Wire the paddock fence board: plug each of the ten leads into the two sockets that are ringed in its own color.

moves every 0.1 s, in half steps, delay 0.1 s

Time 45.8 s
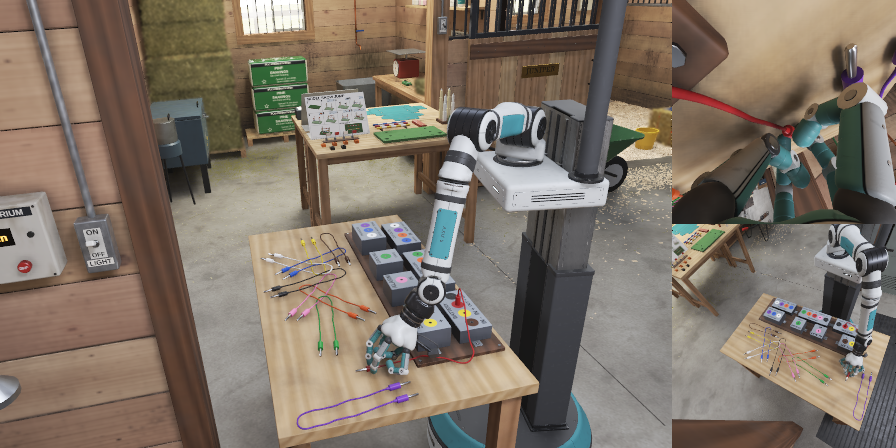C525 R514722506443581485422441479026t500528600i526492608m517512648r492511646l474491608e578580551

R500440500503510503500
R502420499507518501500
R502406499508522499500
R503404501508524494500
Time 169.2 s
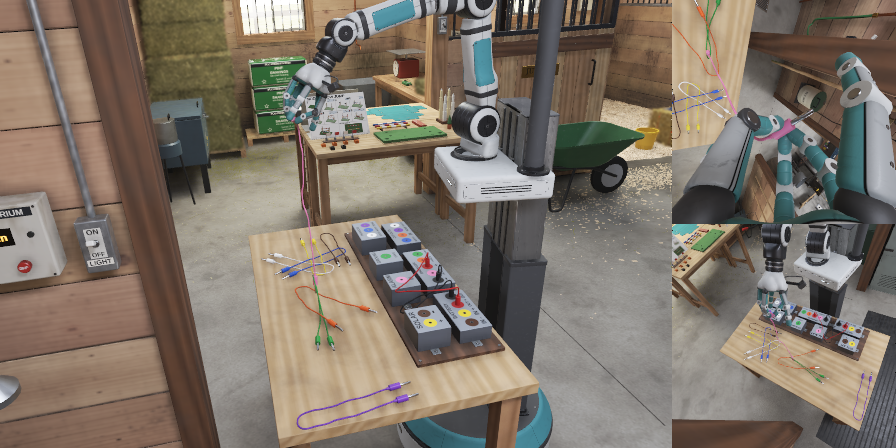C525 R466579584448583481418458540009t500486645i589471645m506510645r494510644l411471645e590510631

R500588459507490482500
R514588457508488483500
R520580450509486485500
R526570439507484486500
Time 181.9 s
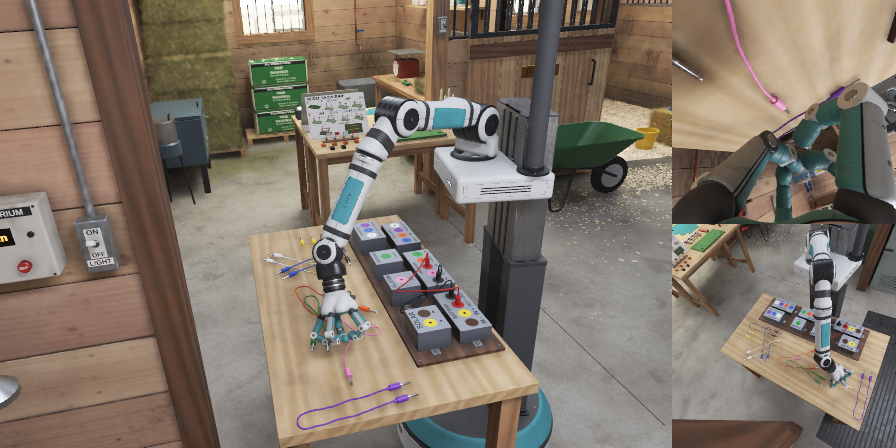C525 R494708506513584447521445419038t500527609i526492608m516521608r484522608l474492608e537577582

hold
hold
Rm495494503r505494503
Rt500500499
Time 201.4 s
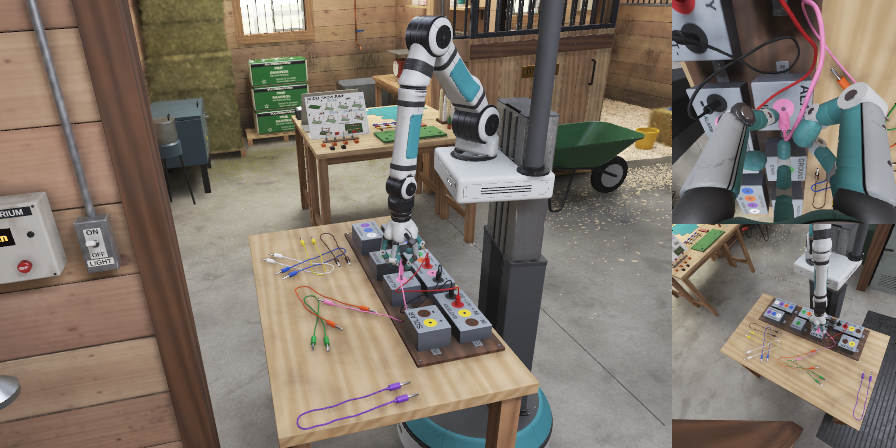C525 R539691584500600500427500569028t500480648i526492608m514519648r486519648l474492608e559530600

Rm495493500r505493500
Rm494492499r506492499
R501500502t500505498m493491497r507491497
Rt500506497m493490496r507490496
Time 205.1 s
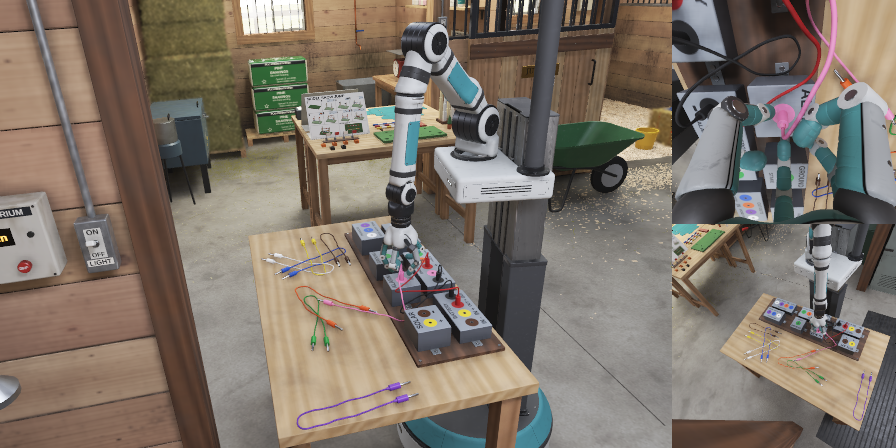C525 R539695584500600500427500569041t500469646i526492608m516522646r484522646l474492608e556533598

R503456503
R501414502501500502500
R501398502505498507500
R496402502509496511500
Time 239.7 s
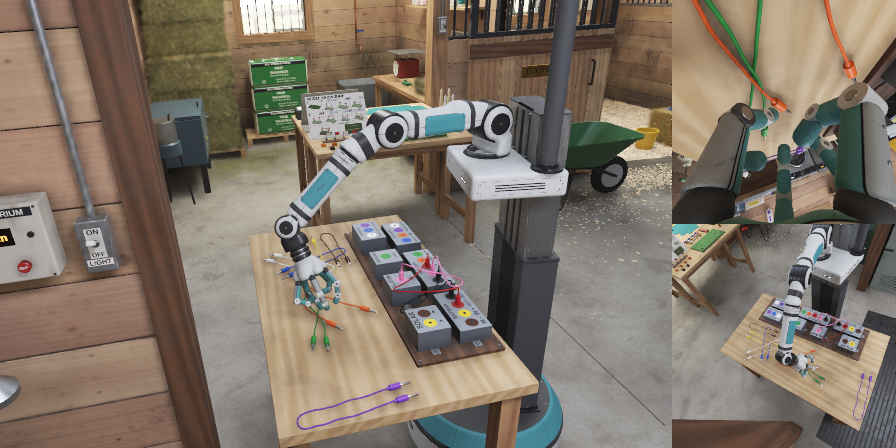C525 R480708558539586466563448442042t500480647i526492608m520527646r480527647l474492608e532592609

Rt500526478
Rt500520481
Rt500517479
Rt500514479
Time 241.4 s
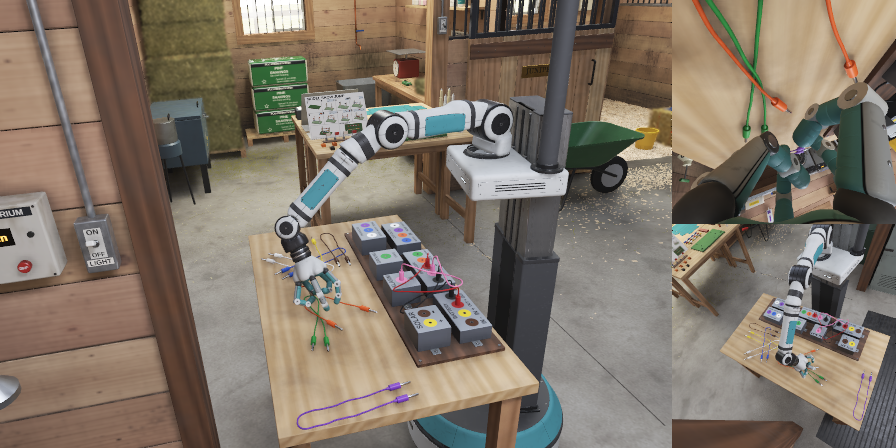C525 R480709558539586466563448442049t500528600i526492608m521528646r479528647l474492608e532594609

R501554502
R501536502
R503524501
R503512501
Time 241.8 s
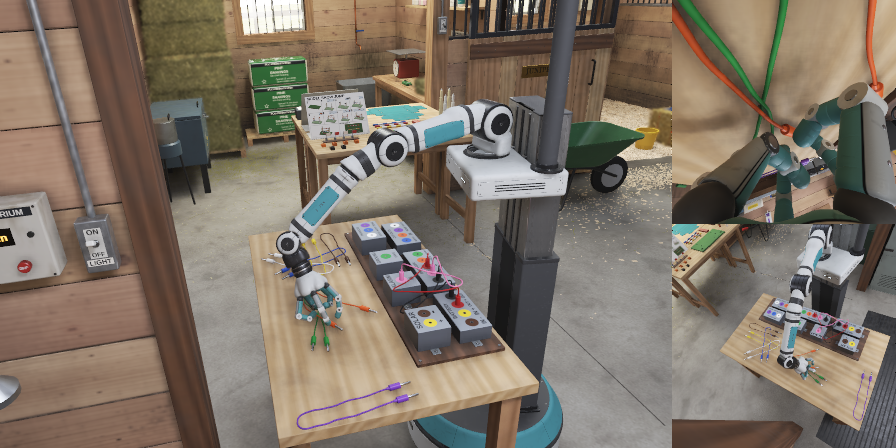C525 R480721557539585465563448443049t500528600i526492608m521528646r479528647l474492608e532607609

hold
hold
Rm499498500r501499500
Rm497496501r504496501
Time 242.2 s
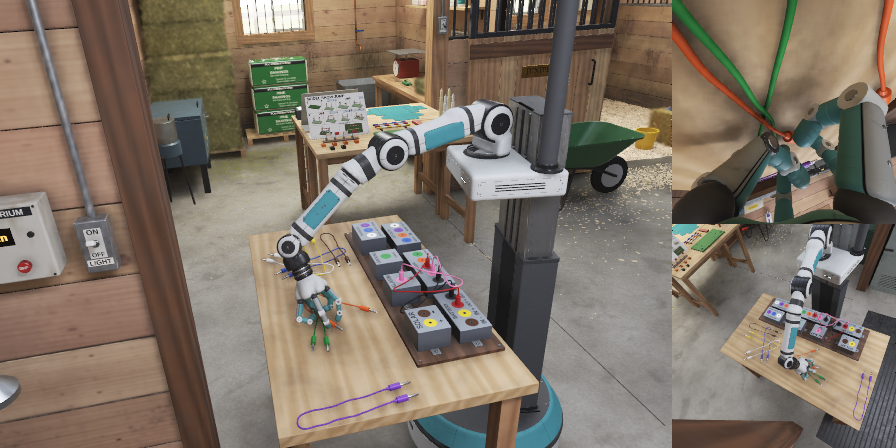C525 R480723557539585465564448443049t500528600i526492608m521528646r479528647l474492608e533609609

R503498503m497496501
Rm497496501r503496501
Rm497496501r503495501
Rm497496501r503495501
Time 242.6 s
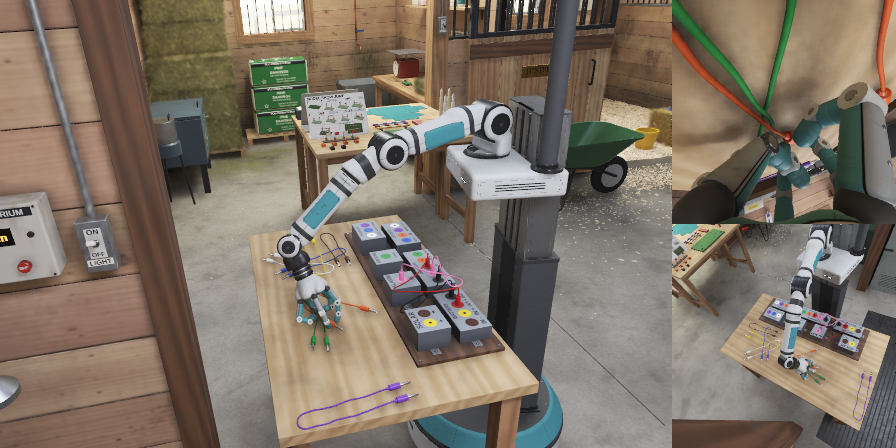C525 R480723557539585465564448443042t500528600i526492608m517524648r483523648l474492608e533609609

Rm497496501r503495500
Rm496495500r505494499
Rm495494499r505493498
Rm495493498r505493498
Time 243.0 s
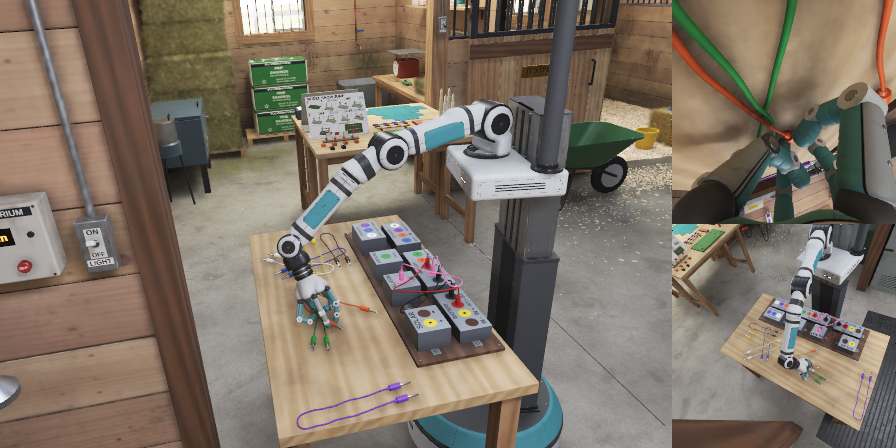C525 R480723557539585465564448443034t500528600i526492608m514519649r487518649l474492608e533609609

Rm494493498r506493497
Rm493494497r508493496
Rr509493495
Rr511493494
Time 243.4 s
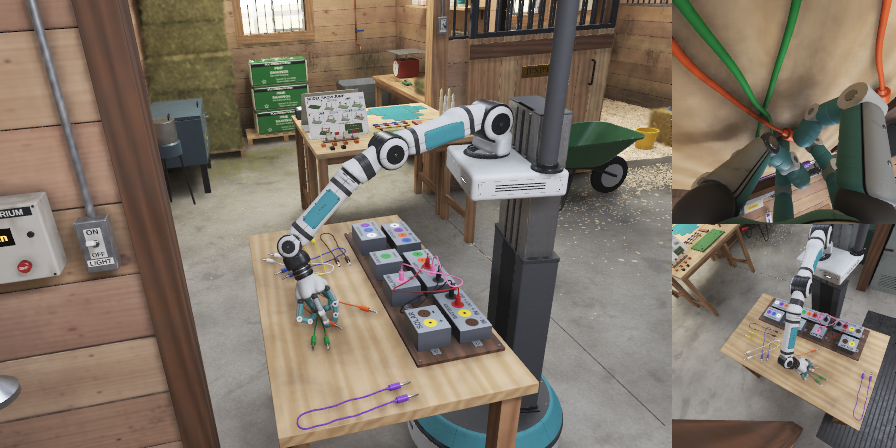C525 R480723557539585465564448443029t500528600i526492608m514515649r488514648l474492608e533609609

Rr512494494
Rt500500499r513495494
hold
hold
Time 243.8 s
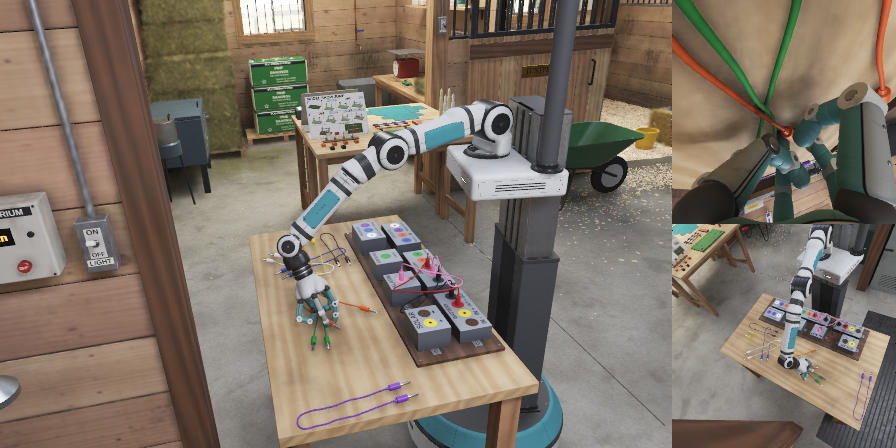C525 R480723557539585465563448443028t500528599i526492608m515515648r489512647l474492608e533609609

R502496504
R502488504
R503476501
R503460501
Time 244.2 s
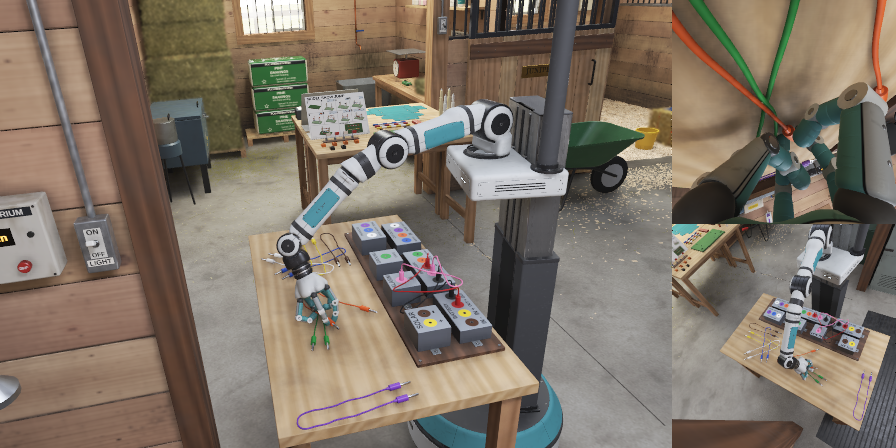C525 R480721557539585465563448443026t500528599i526492608m516514648r491510645l474492608e532606609

R503434501
R503412501
R503400503
R503408503500500500500
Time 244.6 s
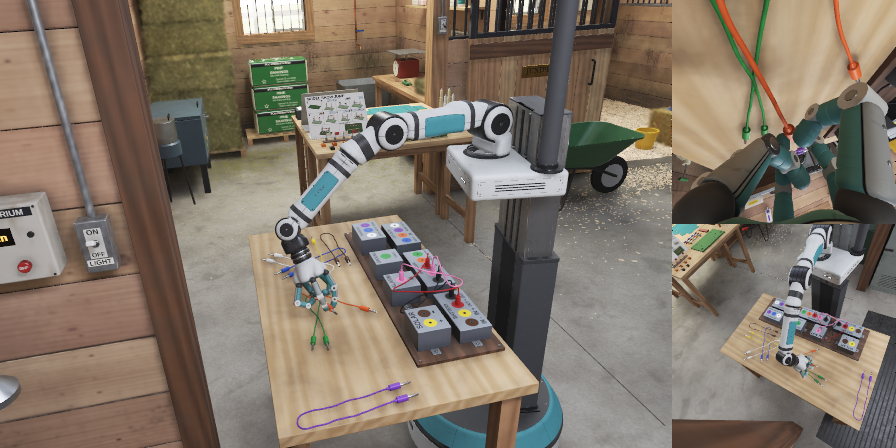C525 R480707557538585465564448443026t500528599i526492608m516514649r491510645l474492608e532594609

R501442502
hold
hold
hold
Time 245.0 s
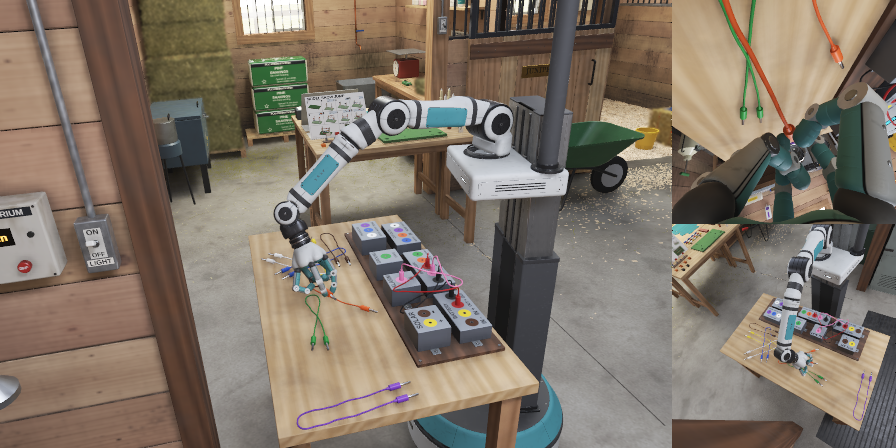C525 R480697557539585465564448443026t500528599i526492608m516514649r491510645l474492608e533583609

hold
R503456503
R503416503
R501398502
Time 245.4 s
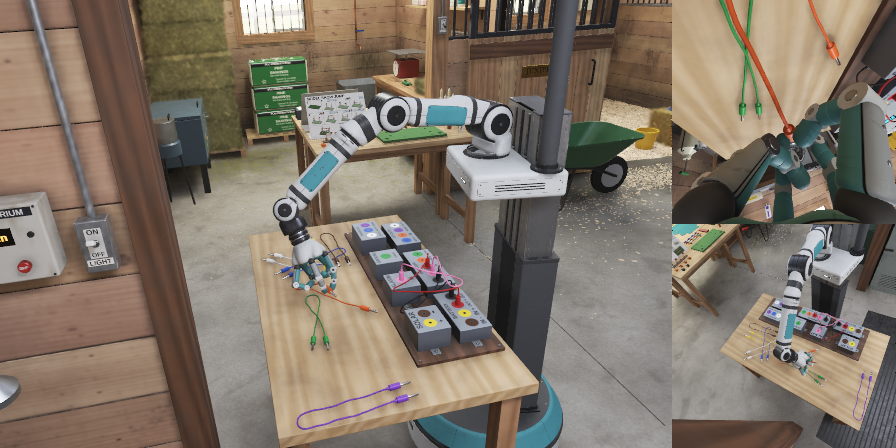C525 R480688557538586465564448443026t500528599i526492608m516514649r491510645l474492608e535576610

R503410503
R501444502
R501480502
hold
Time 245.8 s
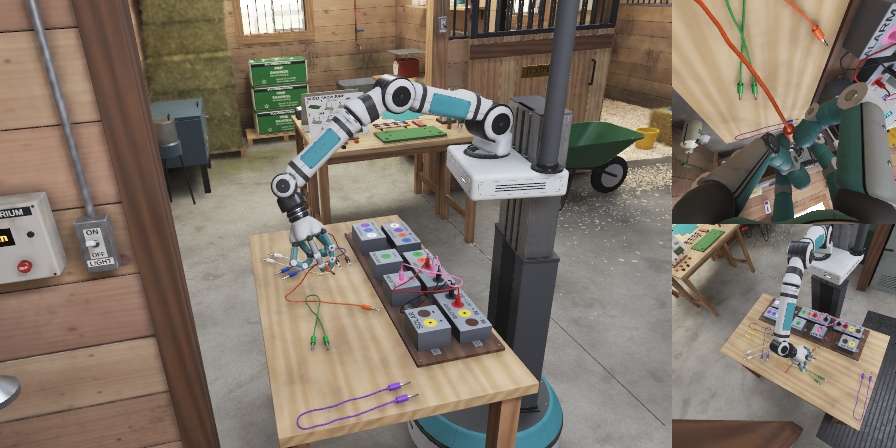C525 R480676557538586465564448443026t500528599i526492608m516514649r491510645l474492608e537568610

hold
R503498503
hold
hold
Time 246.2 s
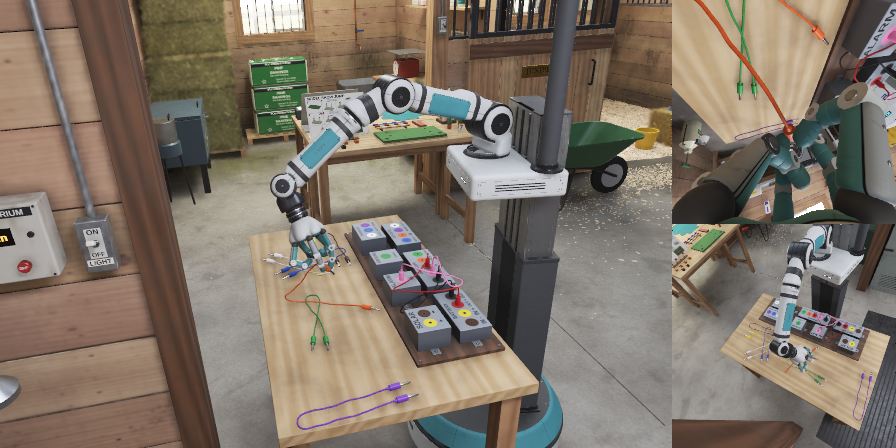C525 R480676557539585465564448443026t500528599i526492608m516514649r491510645l474492608e537568610

B499500500
B491498500
B476496500
B461494500
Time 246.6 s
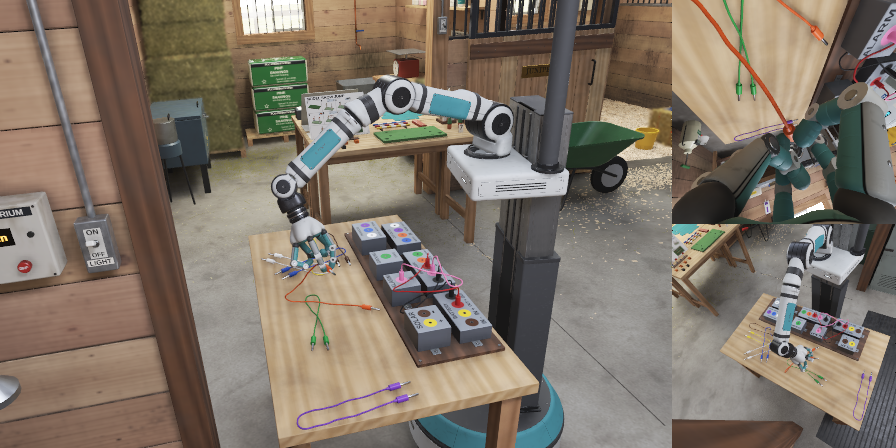C525 R482677558539585465563448443026t500528599i526492608m516514649r491510645l474492608e538568611

B453493499
B453492499
B462493500
B477496500
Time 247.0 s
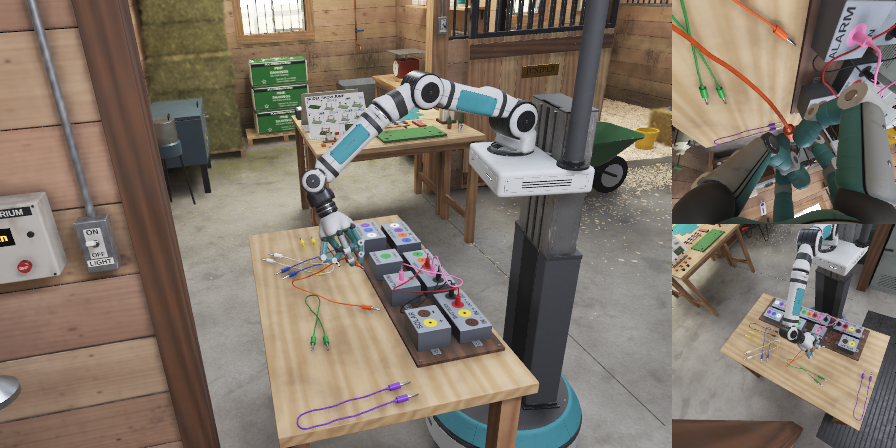C525 R505675562538586465564448443026t500528599i526492608m516514649r491510645l474492608e561568615

hold
hold
hold
hold
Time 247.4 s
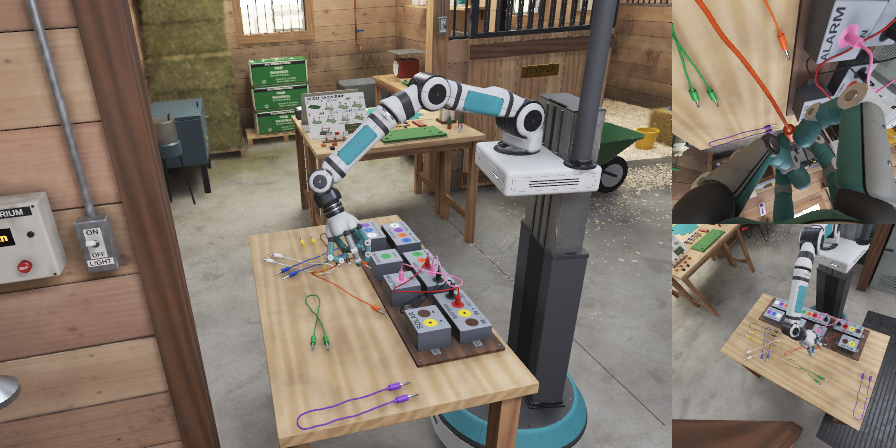C525 R505677562539585465563448443026t500528599i526492608m516514649r491509645l474492608e562568615

hold
hold
hold
hold
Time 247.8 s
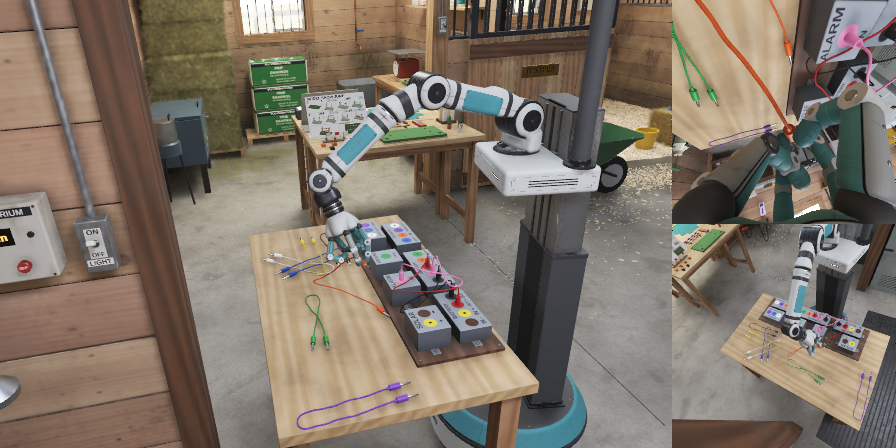C525 R506676563538585465563448443026t500528599i526492608m516514649r491509645l474492608e562568616

hold
hold
hold
hold
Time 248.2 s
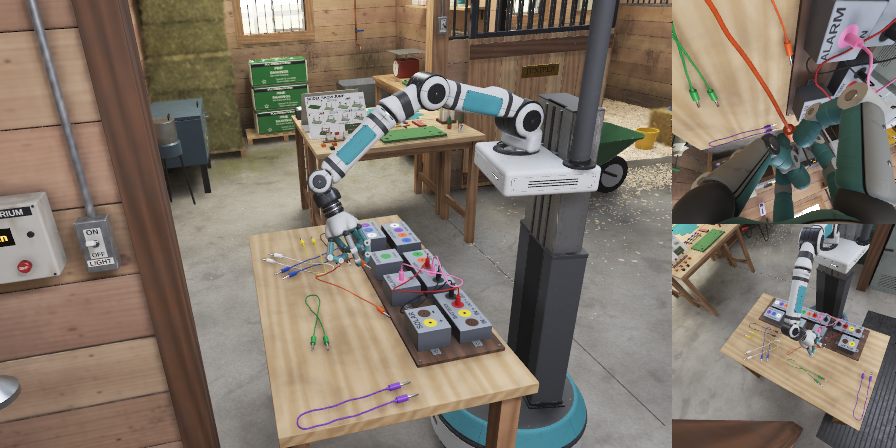C525 R505676563539585465563448443026t500528599i526492608m516514649r491509645l474492608e562568616

hold
hold
hold
hold
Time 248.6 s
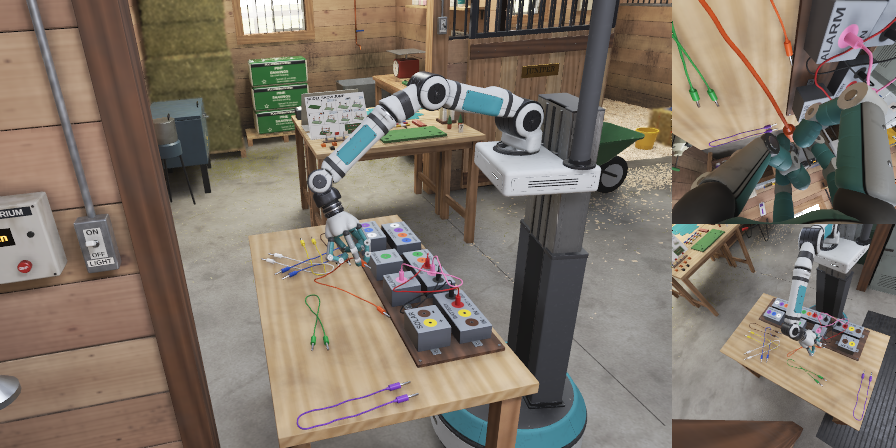C525 R505676563539585465563448443026t500528599i526492608m516514649r491509645l474492608e562568616

hold
R508484508491514500500
R513472514483526501500
R517468523481532502500
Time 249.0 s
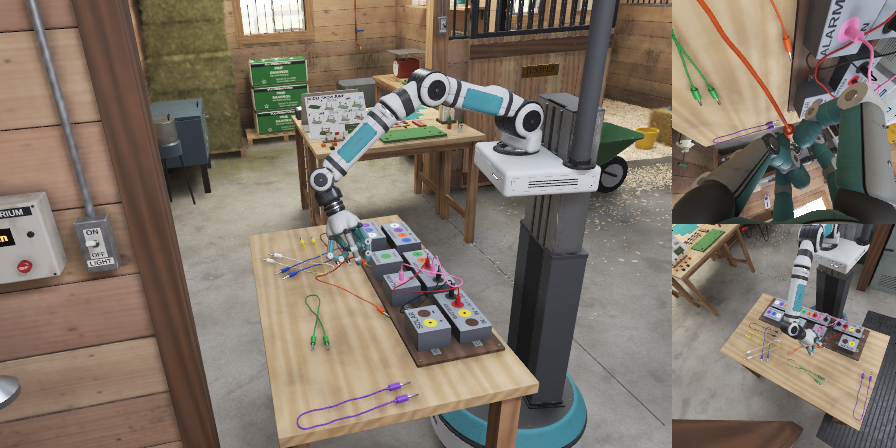C525 R506674563536584459559445441026t500528599i526492608m516514649r491509645l474492608e563566617

R522474525483534501500
R525478526487536499500
R526482526488536498500
R527484527491536500500
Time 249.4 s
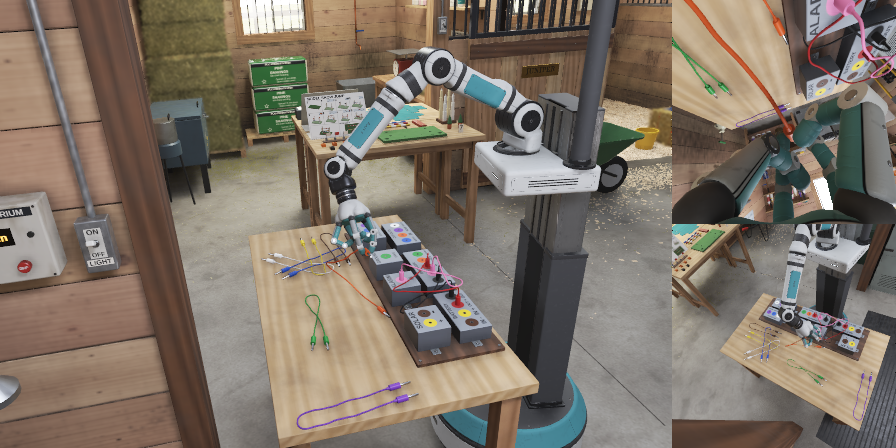C525 R511669568520577440540438433026t500528599i526492608m516514649r491509645l474492608e569549626

R530484528494536501500
R531484530496536502500
R531486530499536503500
R532488530501536502500
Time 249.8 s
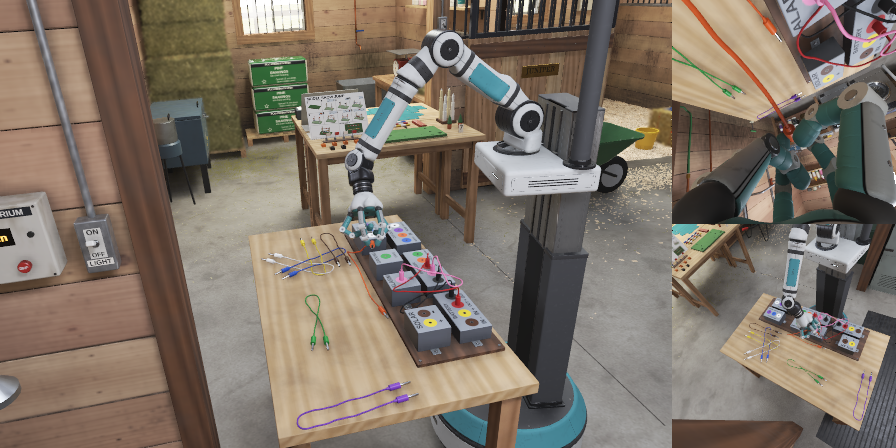C525 R516666574502576434522436426026t500528599i526492608m516514649r491509645l474492608e576538630

R532490530505536502500
R533490531508536503500
R534490533511536504500
R537490534512534503500
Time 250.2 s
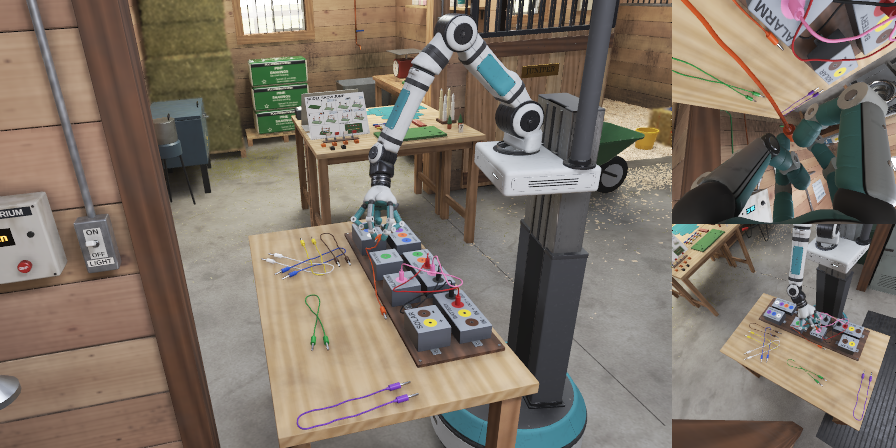C525 R522664581482579441501440420026t500528599i526492608m516514649r491509645l474492608e586529632

R538490533514534503500
R537492534516534502500
R537492536518532501500
R538492538518532501500
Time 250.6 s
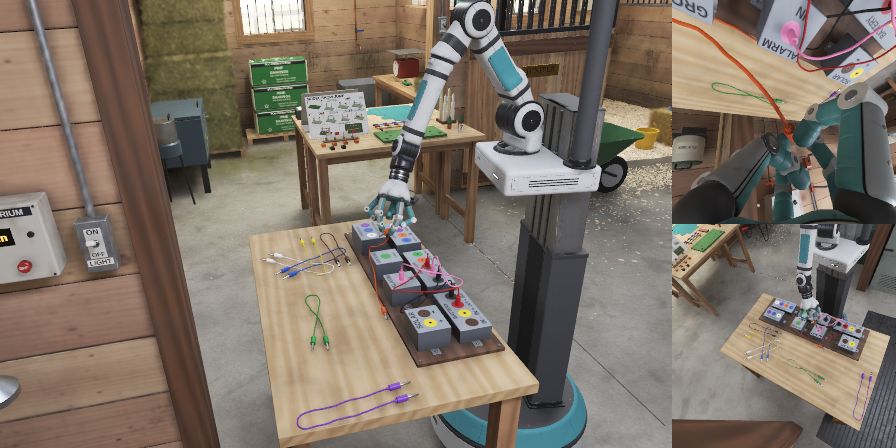C525 R529663588469584454484448416026t500528599i526492608m516514649r491509645l474492608e595523632

R540494537519532498500
R540496537519532494500
R538496538521530493500
R535496535518528492500
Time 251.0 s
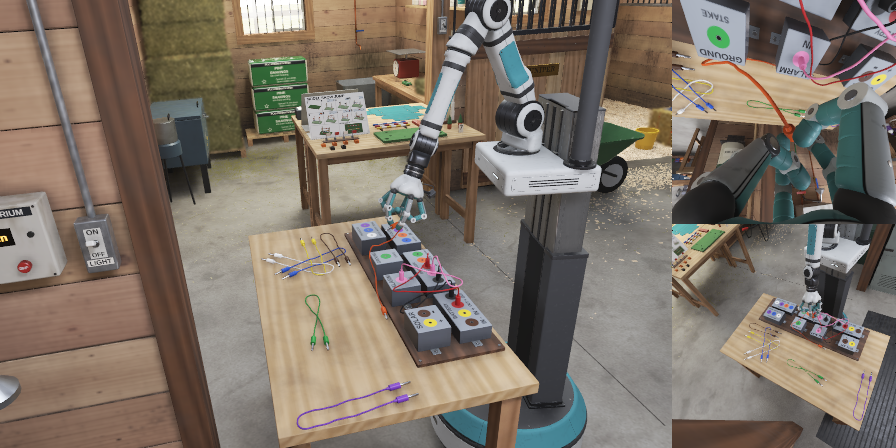C525 R538662597463590478460463416026t500528599i526492608m516514649r491509645l474492608e607517631

R531498530516526491500
R531500530514526487500
R531498532513528484500
R534500533512530482500
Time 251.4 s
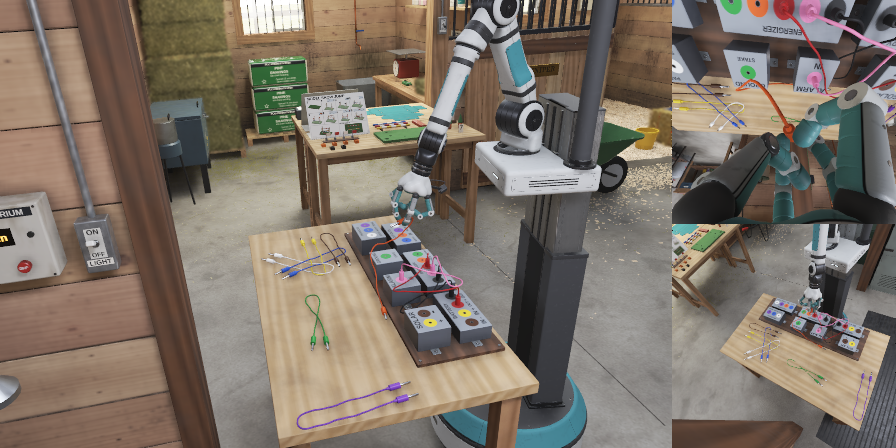C525 R545662605468595496440476423026t500528599i526492608m516514649r491509645l474492608e611515631

R531502532509532481500
R528500529506532480500
R526500530506530478500
R525502528503530477500
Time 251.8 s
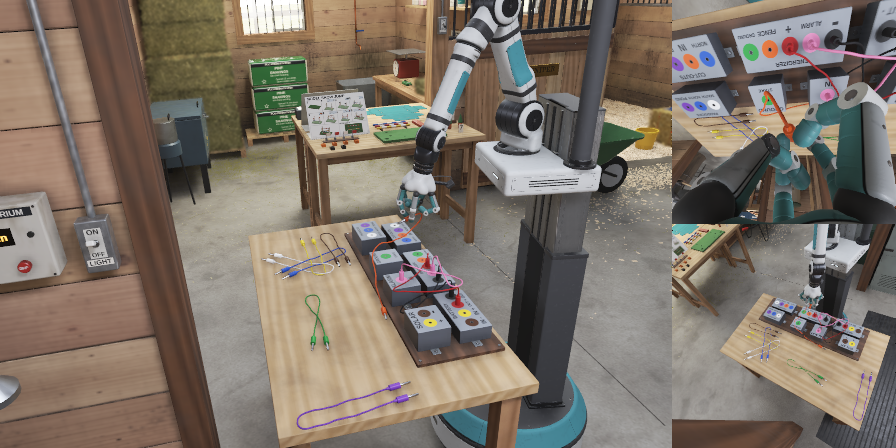C525 R551662611483598507421491439026t500528599i526492608m516514649r491509645l474492608e611515631

R523504527501530478500
R521504528499530478500
R520504526497530477500
R519504524497530477500
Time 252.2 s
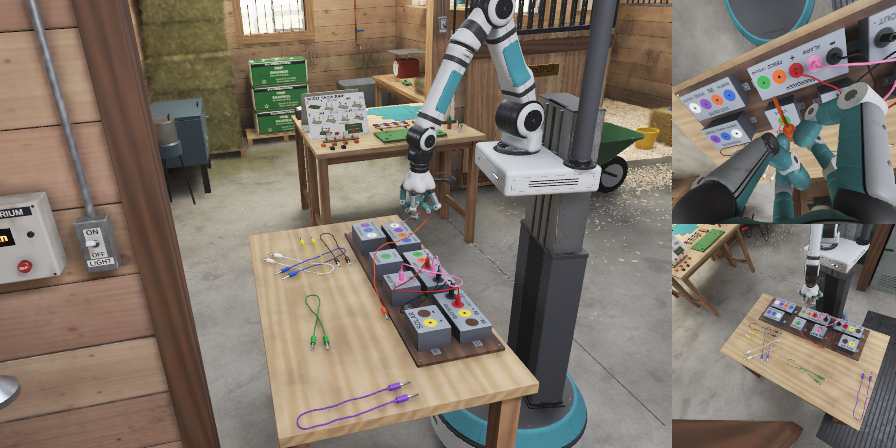C525 R556663616500600508410503456026t500528599i526492608m516514649r491509645l474492608e609516632

R518506523497530477500
R516506521495530478500
R516508521492528477500
R516512521492528477500
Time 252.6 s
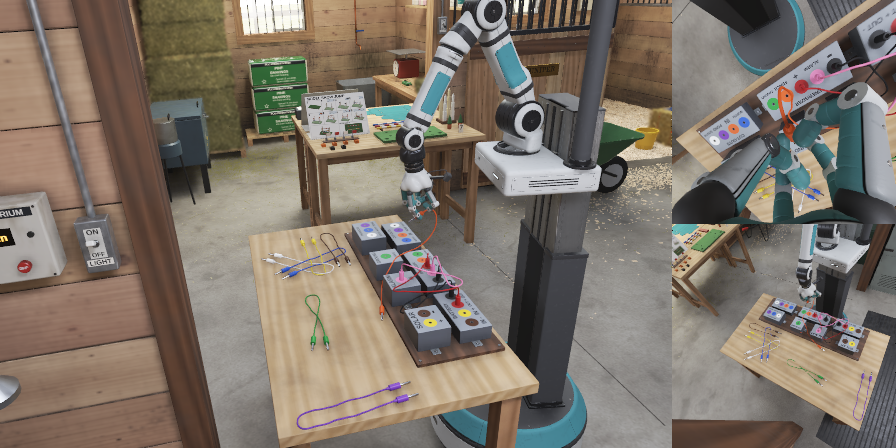C525 R560665620518598503404518477026t500528599i526492608m516514649r491509645l474492608e603518634

R514514518492528477500
R510516513490528478500
R505522511489528479500
R501524508488528477500
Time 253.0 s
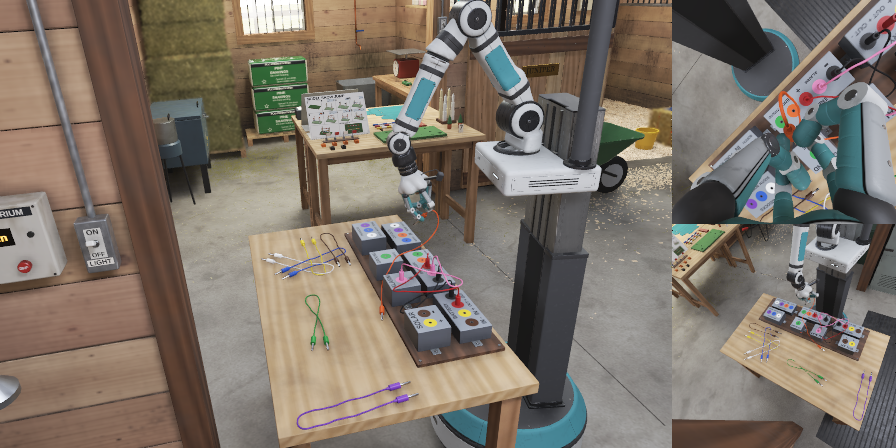C525 R563669623534593490406534495026t500528599i526492608m516514649r491509645l474492608e595522637

R502524506486526478500
R502524504485526480500
R502522506485528480500
R501522506482528479500
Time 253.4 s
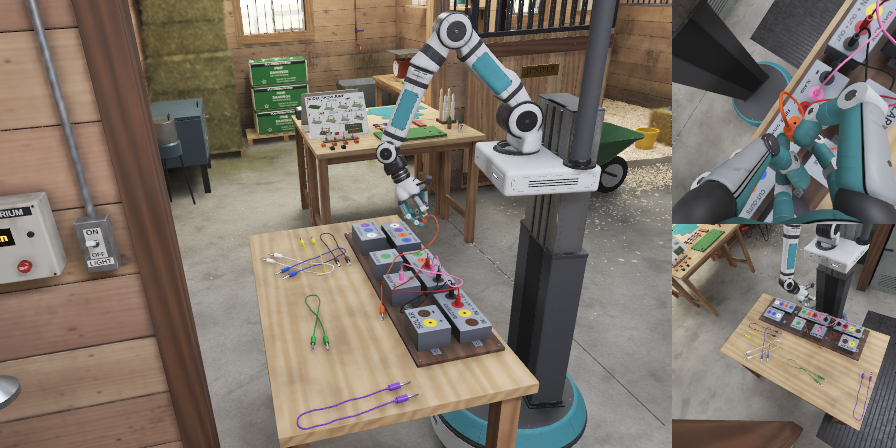C525 R563674623545585473414549510026t500528599i526492608m516514649r491509645l474492608e583530642

R501524506482526479500
R502524504483526481500
R502522504482528484500
R504520505482528484500
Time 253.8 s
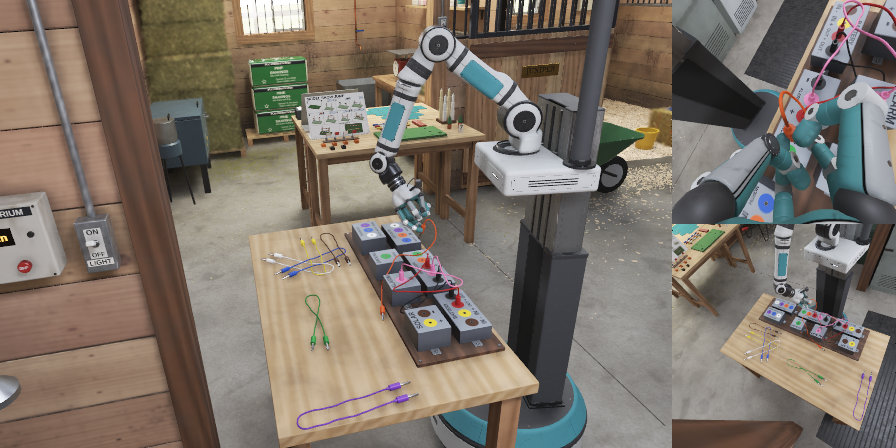C525 R563679623550572453426564519026t500528599i526492608m516514649r491509645l474492608e574539649

R502520506482528484500
R502524504479528483500
R502526504479526483500
R503536503485520487500
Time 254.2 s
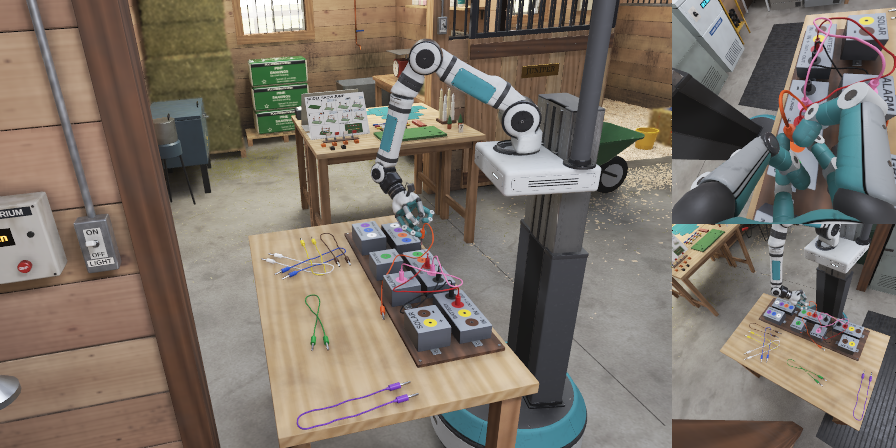C525 R563684623546558433439576523026t500528599i526492608m516514649r491509645l474492608e567550658

R503548503492510491500
R504548500
R502536499499500498500
R503520501501500497500
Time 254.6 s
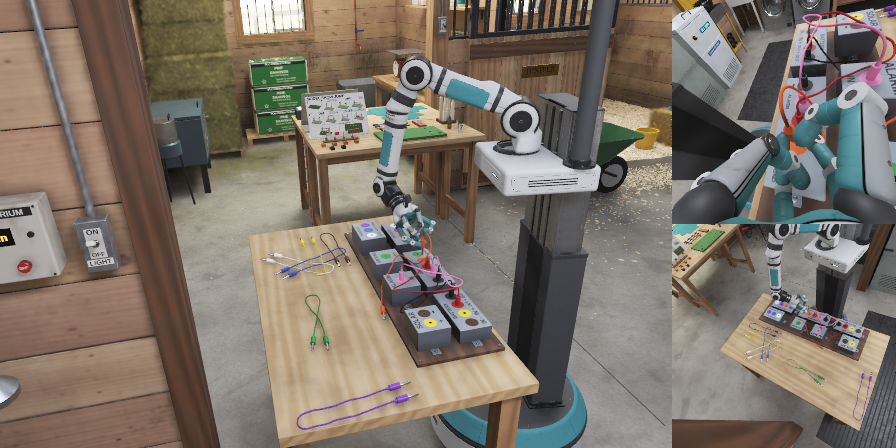C525 R563693623545551426446581523026t500528599i526492608m516514649r491509645l474492608e561562664

R503506501
hold
hold
hold
R503502501497500503500
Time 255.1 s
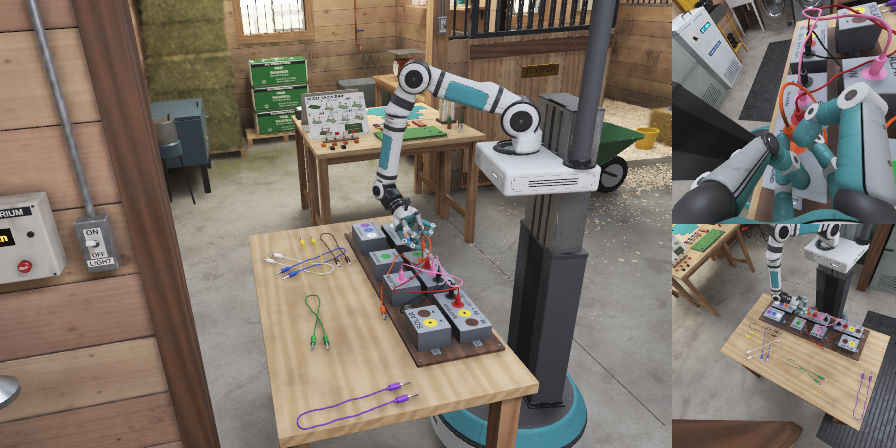C525 R563695623546550427447582523026t500528599i526492608m516514649r491509645l474492608e560565664

R504504498494500507500
hold
hold
hold
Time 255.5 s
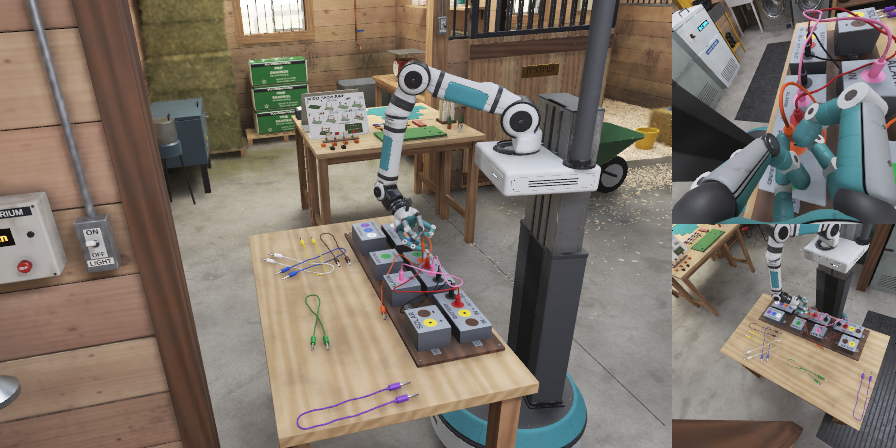C525 R563696623544550425445581521026t500528599i526492608m516514649r491509645l474492608e560566664

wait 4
R500500500
R501500502499500498500
R503502501
R503502501
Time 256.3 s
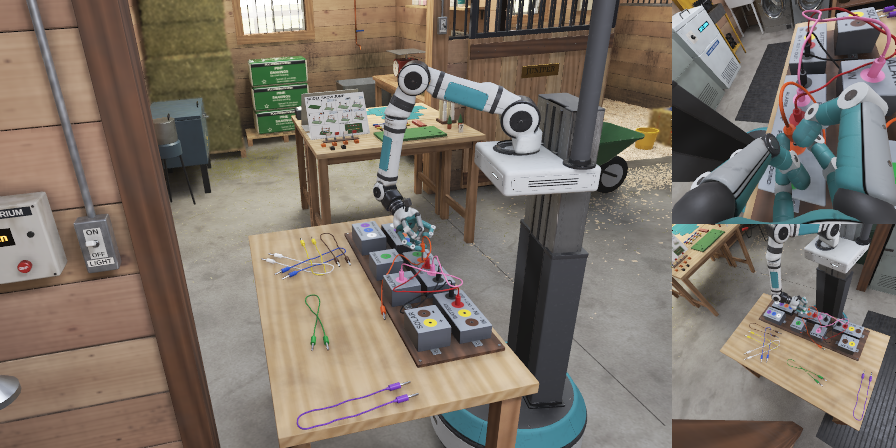C525 R563696623545549425445581521026t500528599i526492608m516514649r491509645l474492608e560566664

R503504501
R503508501
R503512501
R500512500
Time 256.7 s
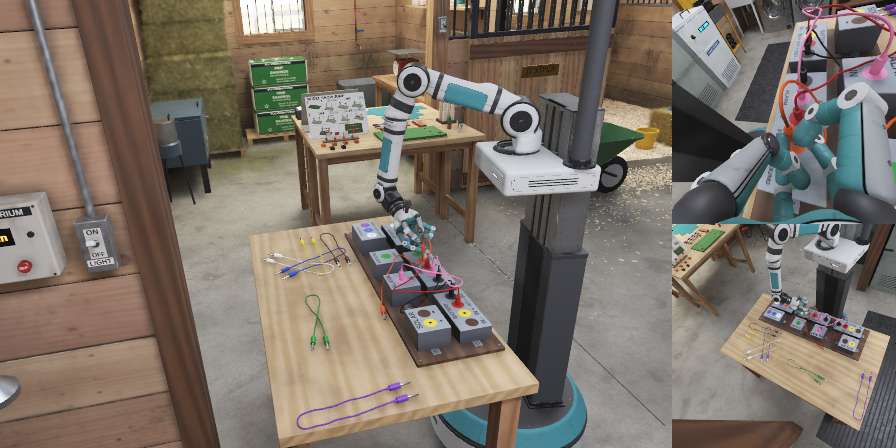C525 R563698623545549425445581521026t500528599i526492608m516514649r491509645l474492608e559568664

R500506500
hold
hold
Rm503505500r497505500
R503500501
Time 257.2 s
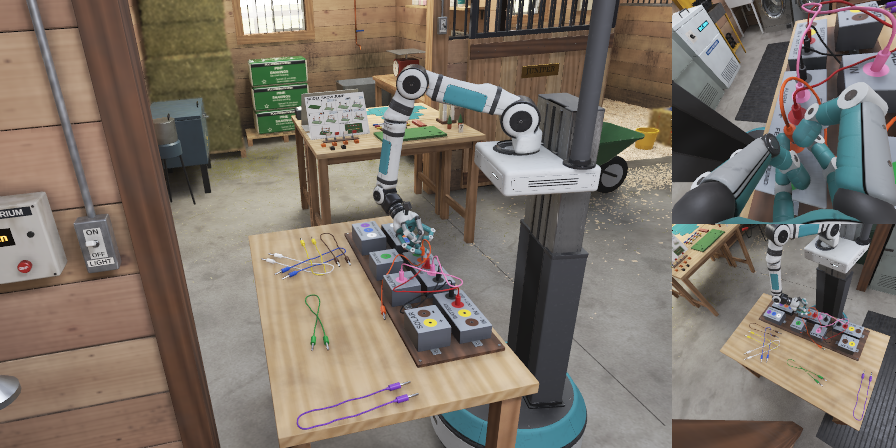C525 R563699623545549425445581521026t500528599i526492608m517514649r491509645l474492608e558569664

Rt500500501m503505500r497505500
Rm503505499r497505500
Rm503505500r497505500
Rm501506499r497505500
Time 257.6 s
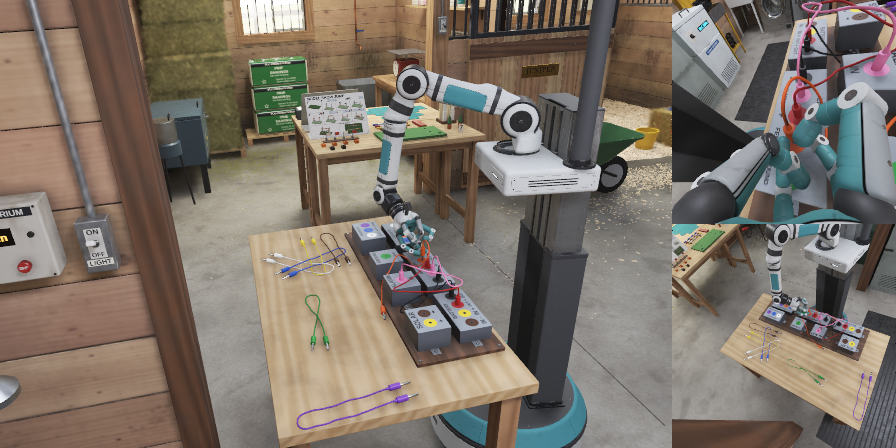C525 R563699623545549425445581521035t500528600i526492608m520520648r488515644l474492608e558569665

Rm500506499r497506500
Rm499505499r496507501
Rr495508502
Rt500500499r495508502
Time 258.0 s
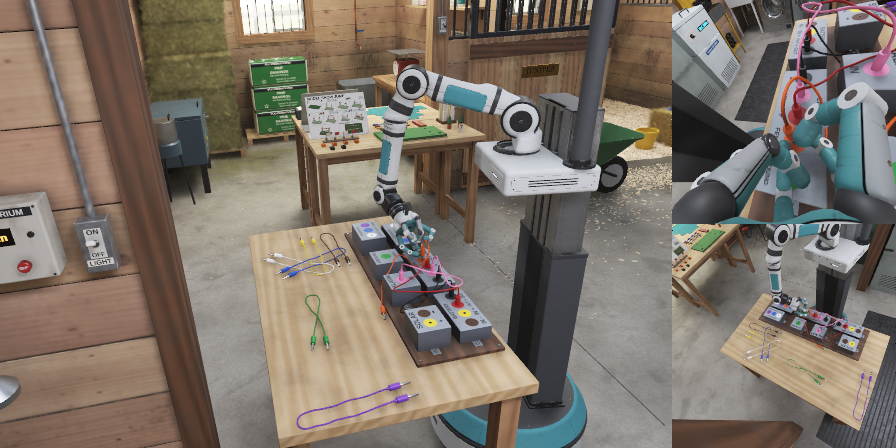C525 R563699623545549425445581521043t500528600i526492608m520526647r484522645l474492608e558569665

hold
Rt500499500m500501499
R503496501501500502500t500500501
R503484501508496508500t500500501r498502501
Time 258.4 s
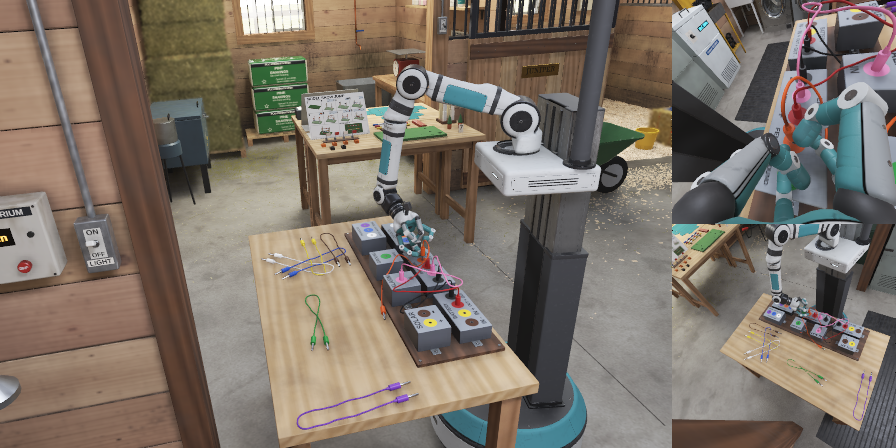C525 R563699623545549425445581521048t500528599i526492608m520527647r481527646l474492608e558569665

R502472499515492515500
R502474499521490519500r499500500
R502480499525488522500
R502484499525488522500r501500500
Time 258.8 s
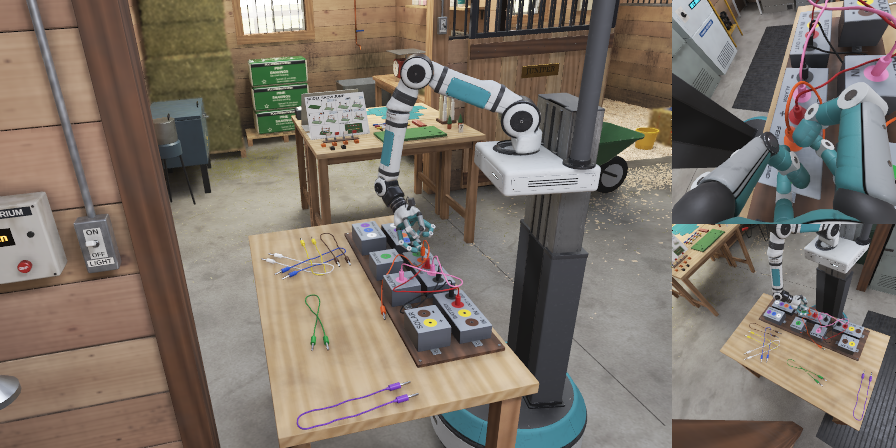C525 R563695623543561433437573526049t500528600i526492608m520528646r479529647l474492608e562559660

R501484497523488523500
R501484497523488523500
R503484497525488522500
R504484498525488522500
